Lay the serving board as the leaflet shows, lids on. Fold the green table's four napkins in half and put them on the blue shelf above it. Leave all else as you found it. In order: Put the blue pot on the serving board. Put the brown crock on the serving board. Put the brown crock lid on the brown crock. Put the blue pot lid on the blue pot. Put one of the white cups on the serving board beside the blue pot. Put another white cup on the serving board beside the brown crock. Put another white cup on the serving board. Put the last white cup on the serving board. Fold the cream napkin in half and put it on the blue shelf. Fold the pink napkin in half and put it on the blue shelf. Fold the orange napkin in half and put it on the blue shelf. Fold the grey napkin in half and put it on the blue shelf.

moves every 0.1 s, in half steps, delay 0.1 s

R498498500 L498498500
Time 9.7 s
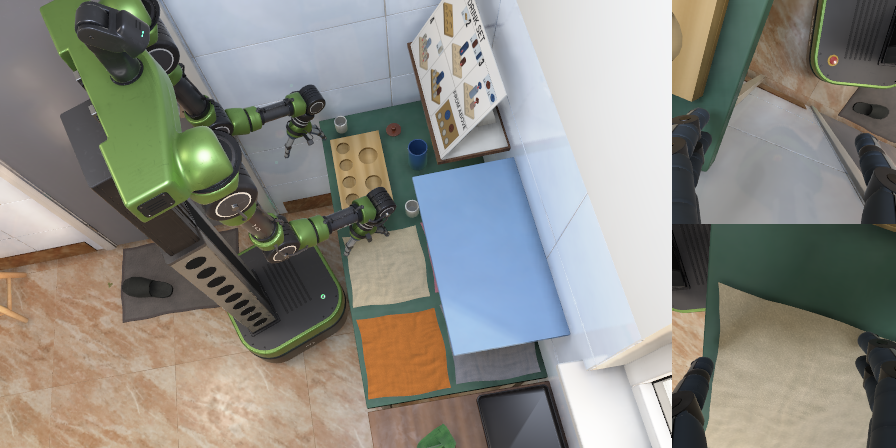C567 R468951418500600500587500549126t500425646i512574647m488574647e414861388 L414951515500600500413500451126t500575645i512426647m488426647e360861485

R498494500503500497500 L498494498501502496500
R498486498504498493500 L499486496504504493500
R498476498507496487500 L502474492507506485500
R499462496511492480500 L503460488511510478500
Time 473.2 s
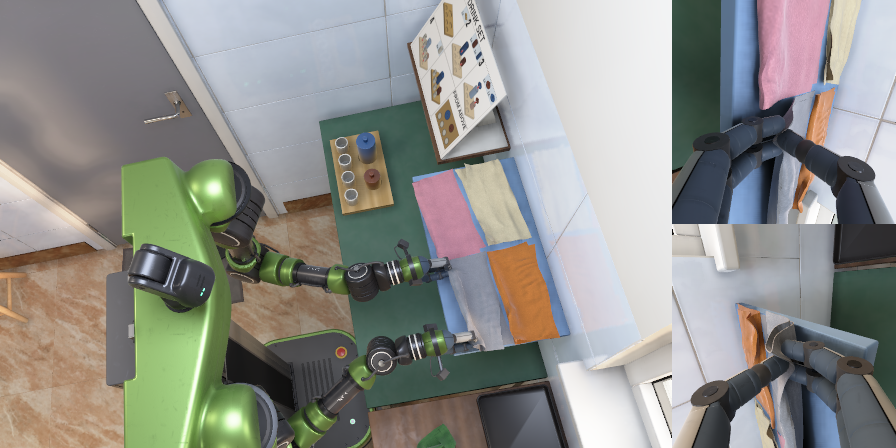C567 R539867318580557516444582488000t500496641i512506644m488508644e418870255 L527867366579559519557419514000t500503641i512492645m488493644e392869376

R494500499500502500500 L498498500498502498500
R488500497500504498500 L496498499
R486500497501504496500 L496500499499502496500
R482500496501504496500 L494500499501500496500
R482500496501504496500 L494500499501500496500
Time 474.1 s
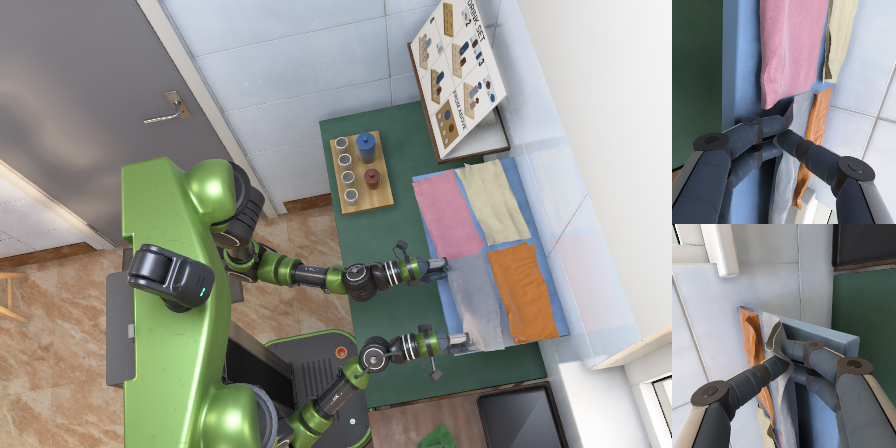C567 R535867318582555514446584491000t500496641i512506644m488508644e417870253 L526867365581556519555417513000t500503641i512492645m488493644e391869377

hold
hold
R498498502m500486493 Lm500515493
R498498502500500502500t500509496i500491496m500491496 Lt500492496i500510496m500510496
R498496502t500497501i500501500m500501500 Lt500504502i500500499m500499500
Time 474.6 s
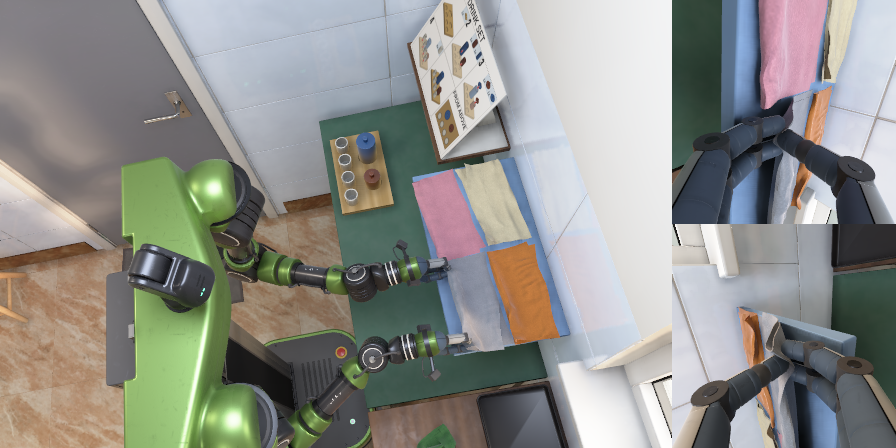C567 R535867317583555514446584491000t500496641i512506644m488508644e416870252 L526867365581556519554417513000t500503641i512492645m488493645e391869377

R498494502t500488504i500509502m500508502 L498496500t500513505i500493502m500492502
R498492500t500484504i500512502m500511502 L496494499t500517505i500489502m500488502
R496492499t500488504i500510502m500508502 L496492499t500513504i500492502m500492502
R494492499t500492502i500508501m500507501 L492492498t500509501i500492501m500493501
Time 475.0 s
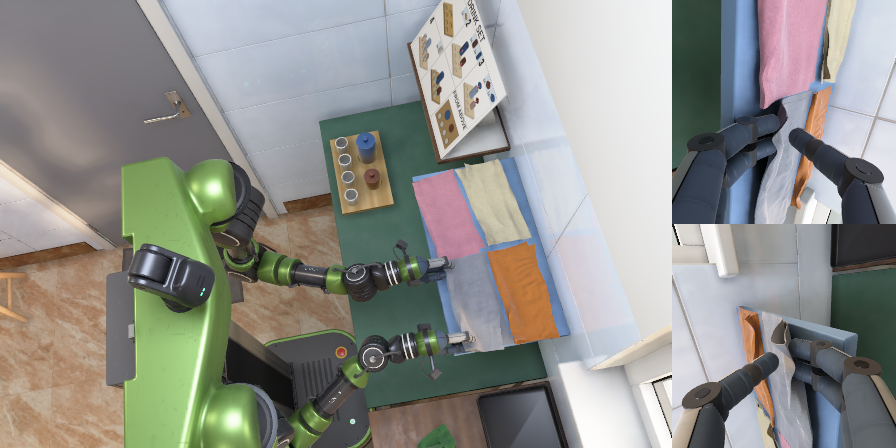C567 R535866318582556514445583491014t500484645i512515646m488515646e417870253 L526867365581556519554417513013t500516645i512485646m488485646e391869377

R490494498t500495500i500505500m500505500 L490494500t500503500i500496500
R484496498t500497500 L484496498t500503499i500496500m500496500
R478498497m500502500 L478498497i500497500
R470498495 L470500495
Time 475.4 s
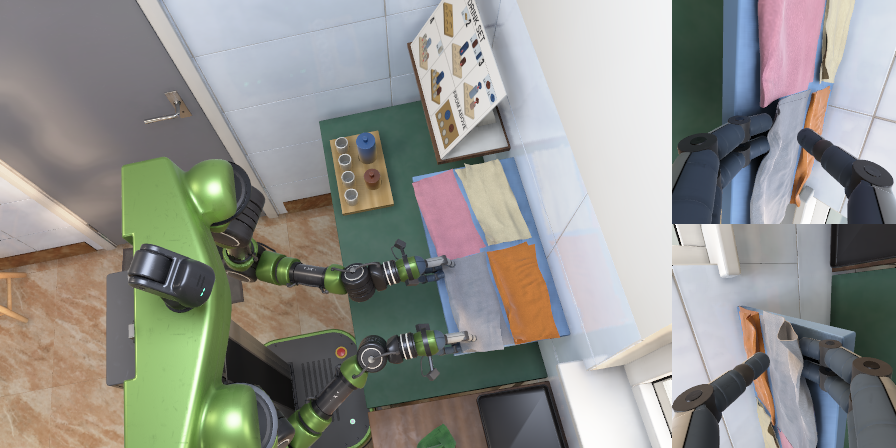C567 R534866318582556514445583491025t500478645i512521646m488521646e416870252 L525866365581556519554417513024t500521646i512480647m488481647e390869377

R464500494 L464500494i500499500
R457500492502500502500 L457500492500500502500
R449500491501500506500t500499500i500501500m500501500 L451500491499500504500t500501500i500499500m500499500
R444498492499500512500 L445498490498500510500
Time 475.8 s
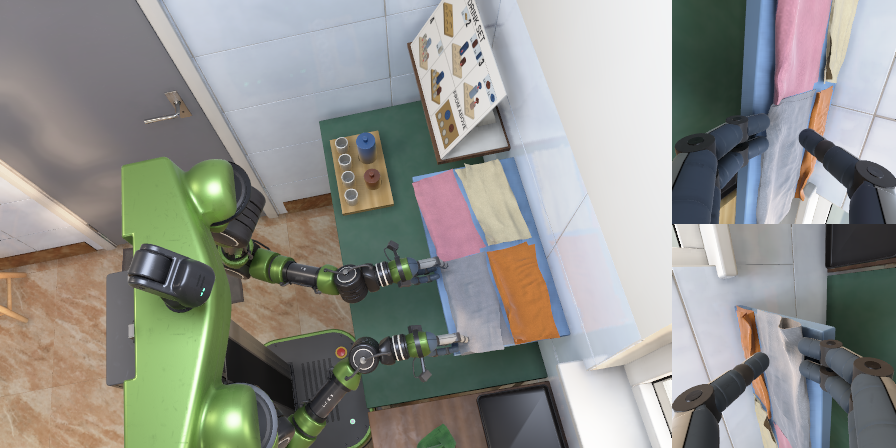C567 R529866317582556514445583491026t500478646i512521646m488521646e414869249 L520866364580556519555417513026t500522645i512479647m488479647e386868379

R439494490496500520500t500496500i500504500m500504500 L441494491496500518500t500504500i500496500m500496500
R441486491496502526500 L441484491494500525500
R444480492495500530500 L444478492493500531500
R461482493496500526500 L461480493494500525500
